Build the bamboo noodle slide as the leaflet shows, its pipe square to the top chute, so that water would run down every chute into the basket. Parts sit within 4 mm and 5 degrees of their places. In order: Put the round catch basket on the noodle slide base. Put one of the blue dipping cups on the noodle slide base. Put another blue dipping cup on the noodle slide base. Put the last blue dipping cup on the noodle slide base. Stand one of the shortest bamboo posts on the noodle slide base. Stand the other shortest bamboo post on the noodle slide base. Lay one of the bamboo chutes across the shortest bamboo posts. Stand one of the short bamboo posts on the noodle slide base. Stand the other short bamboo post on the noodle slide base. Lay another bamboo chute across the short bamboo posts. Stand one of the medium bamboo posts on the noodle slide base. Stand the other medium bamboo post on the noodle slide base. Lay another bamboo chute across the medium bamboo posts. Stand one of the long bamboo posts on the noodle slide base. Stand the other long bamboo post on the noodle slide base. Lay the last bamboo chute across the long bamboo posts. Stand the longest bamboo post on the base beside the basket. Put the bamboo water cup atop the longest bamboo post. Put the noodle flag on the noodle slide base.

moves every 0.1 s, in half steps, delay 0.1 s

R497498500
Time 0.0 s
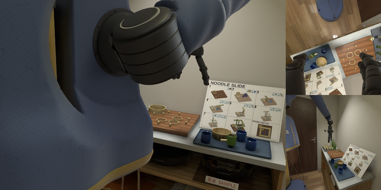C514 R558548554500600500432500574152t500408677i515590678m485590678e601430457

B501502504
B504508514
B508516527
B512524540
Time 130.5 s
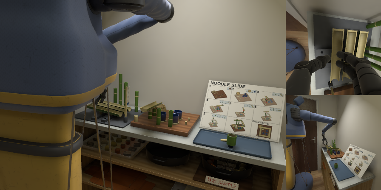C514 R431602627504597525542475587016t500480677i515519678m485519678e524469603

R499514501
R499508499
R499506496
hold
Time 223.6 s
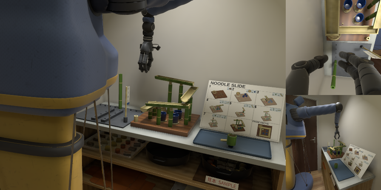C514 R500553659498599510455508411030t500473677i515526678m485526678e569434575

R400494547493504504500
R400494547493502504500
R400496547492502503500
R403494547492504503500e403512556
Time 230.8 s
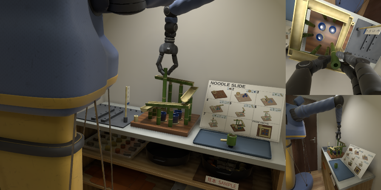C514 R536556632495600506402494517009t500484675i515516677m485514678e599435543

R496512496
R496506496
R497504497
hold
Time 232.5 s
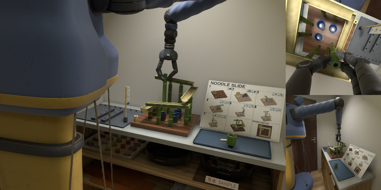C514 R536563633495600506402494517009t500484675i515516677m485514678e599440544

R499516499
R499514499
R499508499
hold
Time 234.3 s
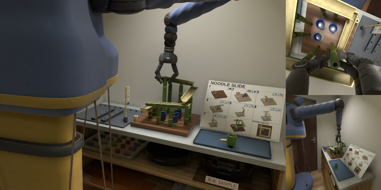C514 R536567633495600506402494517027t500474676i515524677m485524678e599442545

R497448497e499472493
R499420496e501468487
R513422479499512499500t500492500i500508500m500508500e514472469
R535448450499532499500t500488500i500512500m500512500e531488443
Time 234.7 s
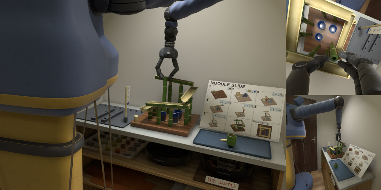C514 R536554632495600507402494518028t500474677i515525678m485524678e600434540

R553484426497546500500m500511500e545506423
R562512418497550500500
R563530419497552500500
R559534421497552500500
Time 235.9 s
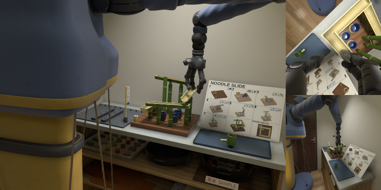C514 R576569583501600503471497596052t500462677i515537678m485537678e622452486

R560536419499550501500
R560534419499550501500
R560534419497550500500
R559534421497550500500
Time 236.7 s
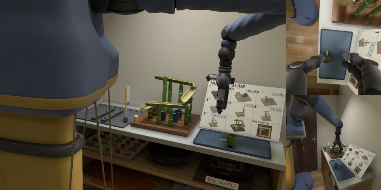C514 R603585549500600501545499589052t500462677i515537678m485537678e622466446

R545552440499538499500
R528564460499524499500
R514564480500514500500
R503548494
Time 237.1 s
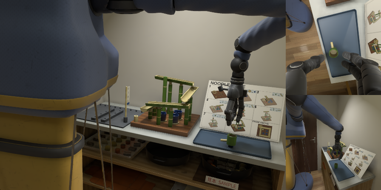C514 R611598538499600499565501576052t500462677i515537678m485537678e621468441

R499530499501500499500
R497516497
R497508497
R497504497
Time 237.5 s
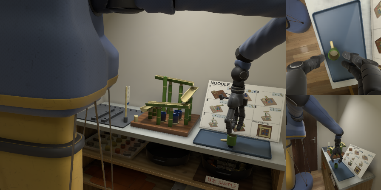C514 R612605538500600500566500575052t500462677i515537678m485537678e622468443

hold
hold
R497498500
hold
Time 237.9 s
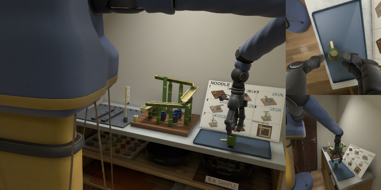C514 R612606538500600500566500575052t500462677i515537678m485537678e622468443

hold
R497508497500502500500
R499520499500504500500
R499530499
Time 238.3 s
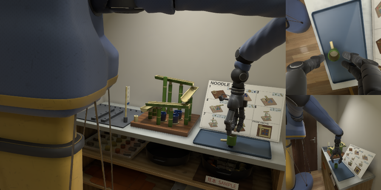C514 R612607538500600500567501575052t500462677i515537678m485537678e622468444

R499534501
R497528500
R497518497
R497506497
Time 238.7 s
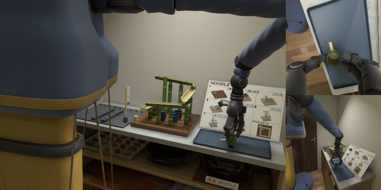C514 R612614538500600500567501574052t500462677i515537678m485537678e622468448

R497500497
hold
Rt500506500i500494500m500495500
hold
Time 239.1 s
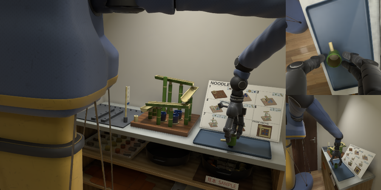C514 R612615538500600500567500574052t500462677i515537678m485537678e622468448

Rt500506500i500494500m500495500
Rt500506500i500494500m500495500
Rt500506500i500494500m500495500
Rt500506500i500494500m500495500
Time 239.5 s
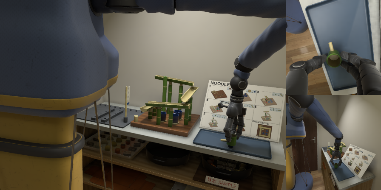C514 R612615538500600500567500574037t500470677i515529678m485530678e622468448

Rt500504499i500497499m500498500
Rt500510496i500492497m500493498
Rt500517493i500487495m500488496
Rt500518493i500486495m500486495
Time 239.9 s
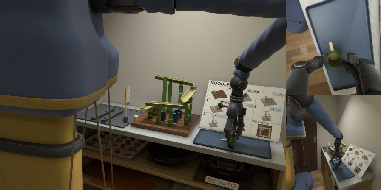C514 R612615538500600500567500574034t500472677i515528678m485529678e622468448

R499492499t500518494i500485496m500486496
R499484499
R496478499
R496474499
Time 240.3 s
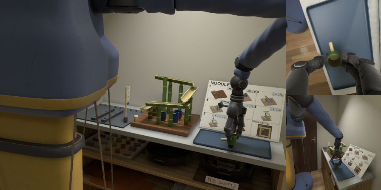C514 R612614538500600500567500574032t500473676i515527678m485528678e622468447

R499472499
R499474499
R497480500
hold
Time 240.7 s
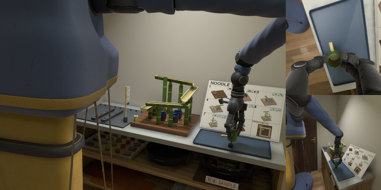C514 R612609538500600500567500574032t500473676i515527678m485528678e622468444

hold
hold
hold
R496480499
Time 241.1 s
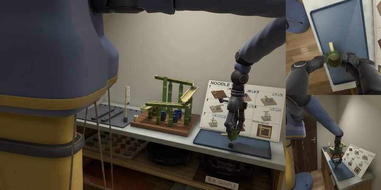C514 R612608538500600500567500574032t500473676i515527678m485528678e622468444

R496458499
R497430500
R493410501500494500500
R484400513500478500500
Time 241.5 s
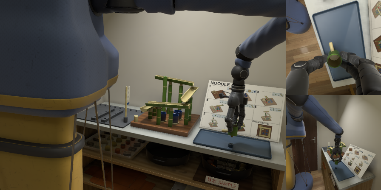C514 R612598538500600500567500575032t500473676i515527678m485528678e621468438

R476404524499464499500
R468426535497450500500
R461452540497442500500
R461470540499440501500
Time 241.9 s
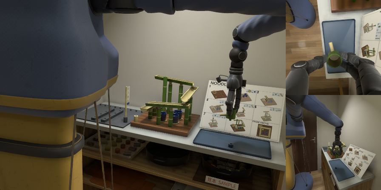C514 R606581544500600500542500591032t500473676i515527678m485528678e622466442

R461476540500440500500
R462476538500438500500
R462476538500438500500
R461476540500440500500e504488547
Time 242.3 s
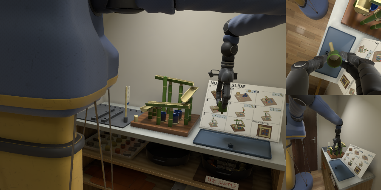C514 R599576553500600500498500600032t500473676i515527678m485528678e623465452

R461478540500440500500
R461476540500440500500
R461478537499440501500
R462476538501440501500
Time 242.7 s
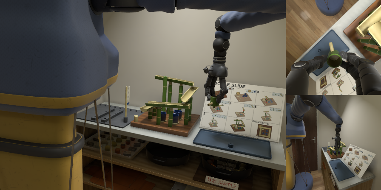C514 R591572561500600500454500589032t500473676i515527678m485528678e624462463

R461476540501440501500
R462476538500440500500
R461476540500440500500
R461476540500440500500e496466552
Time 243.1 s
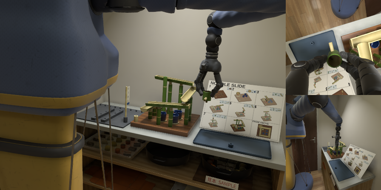C514 R583567570499600500420500560032t500473676i515527678m485528678e624461475

R462476538500440500500
R459472541500434500500
R458474543500434500500
R461478540501440501500e490464550
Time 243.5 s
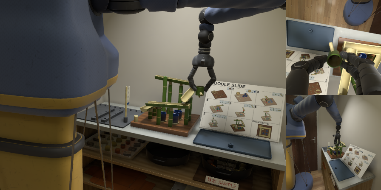C514 R576563579500600499402500519032t500473676i515527678m485528678e622455487

R461476540501440501500e486442554
R462474538500440500500e485448555
R461476537500438500500e485468552
R461478537500438500500e486478548
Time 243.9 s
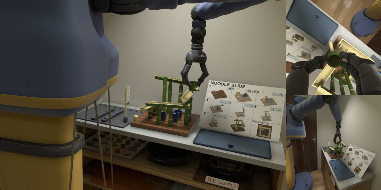C514 R568559588499600499403499474032t500473676i515527678m485528678e619444499

R462476538500440500500
R462476538500440500500
R462478538500440500500
R462478538501440501500e480480545
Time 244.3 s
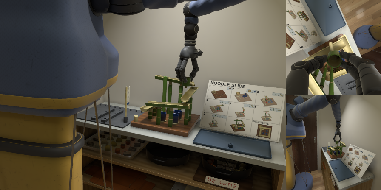C514 R560554596500600499425499434032t500473676i515527678m485528678e615440511

R459476538501440501500
R461476537501440499500
R462476538501440499500e471460550
R461476540500440500500e466448551
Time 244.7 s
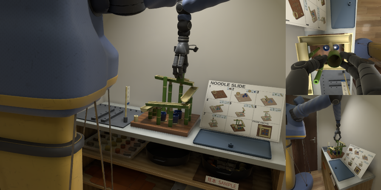C514 R552550605500600499461499408032t500473676i515527678m485528678e610433522

R461474540500440500500e468458547
R461476537500440500500e472474543
R462478538501440501500e472478540
R463476540501440501500e472480540
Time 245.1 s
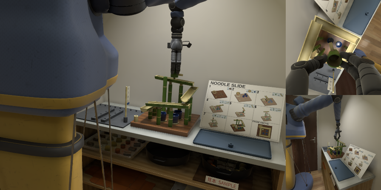C514 R544546614501600499505499400032t500473676i515527678m485528678e602424532

R463476537500440500500e470482541
R461476537501440499500e468480541
R461478537500440500500
R462478536500442500500
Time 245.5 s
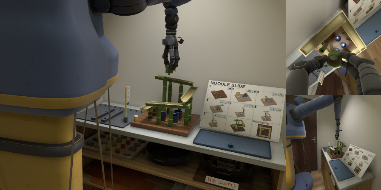C514 R537541622501600499548499413032t500473676i515527678m485528678e595419541

R466482534501448501500
R476500521501464501500t500516495i500485495m500486496
R489516509500484500500
R496518501501494499500
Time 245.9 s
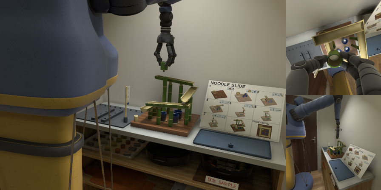C514 R531540628501600499574499433033t500473676i515527678m485528678e591418546

R496512499
R497506497
R496502499
R496500499
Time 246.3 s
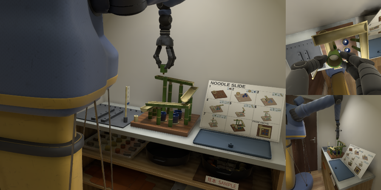C514 R531543629501600500575499434033t500472676i515527678m485528678e591419547

hold
hold
hold
R504500507499500501500
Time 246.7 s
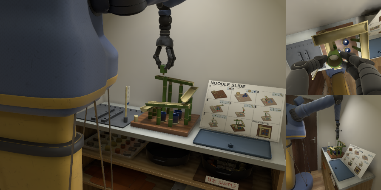C514 R531544629501600500575499434033t500472676i515527678m485528678e591419547

R511502514e499504504
R511504514
R510504513501500501500
R507502507
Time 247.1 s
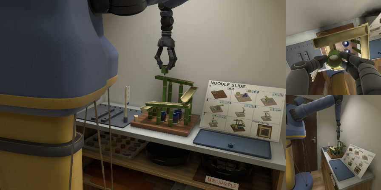C514 R534545632500600499575499434033t500472676i515527678m485528678e591420548

R503500503
R500502500
R497504500
R496506499
